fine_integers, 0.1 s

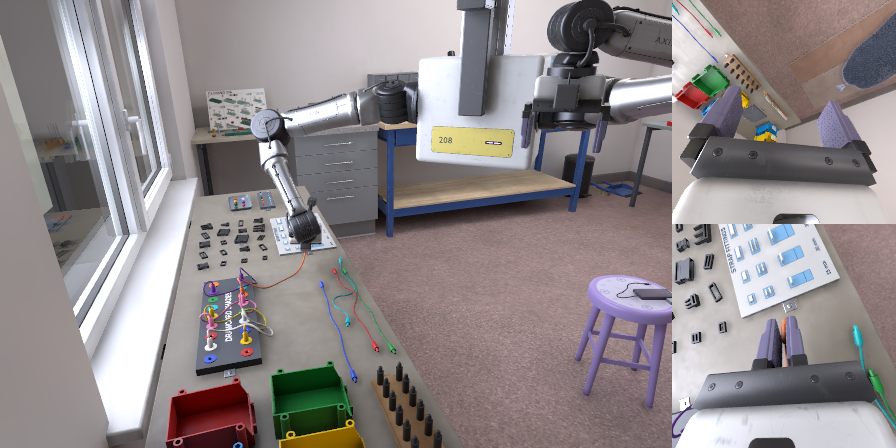R 206 -460 86, -67 -45 -58, -52 85 -5, 10. L 430 221 482, 0 0 -100, 0 100 0, 94. Base. Camera 1225 250 634, -80 -47 -37, -49 87 -4
20626,-46006,8641,5735,-21423,3676,955,42951,22054,48218,-4,31416,-20,9400,0,0,0

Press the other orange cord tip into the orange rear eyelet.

23161,-47604,11086,5162,-23229,3451,0,42946,22059,48224,-10,31414,-12,9400,-9,-6,2
